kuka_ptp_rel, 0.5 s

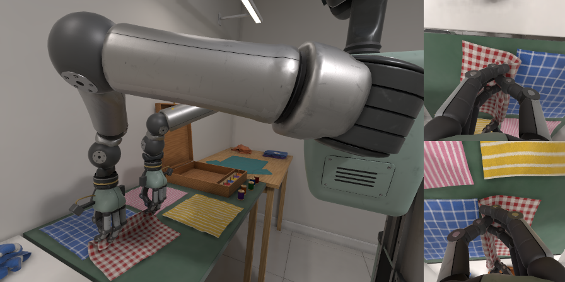R joints 99 -9 -126 59 -61 27 -20, 603 38 68, -2 0 -100, -100 -2 2, 0, tips 0 -12 141, 23 -16 138, 0 2 147, -23 -9 142. L joints 102 27 -125 82 -63 16 -34, 596 220 67, -2 0 -100, 100 1 -2, 0, tips 0 10 141, 23 15 138, 0 -4 148, -23 8 143. Torso joints 732. Base. Camera 114 557 437, 45 -88 -16, -88 -47 5

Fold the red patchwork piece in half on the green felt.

R: PTP_REL {A1 -1.50, A2 1.07, A3 1.90, A4 3.66, A5 0.11, A6 -4.18, A7 4.86}
L: PTP_REL {A1 -1.37, A2 0.35, A3 -0.75, A4 -0.10, A5 1.51, A6 -0.87, A7 -2.36}
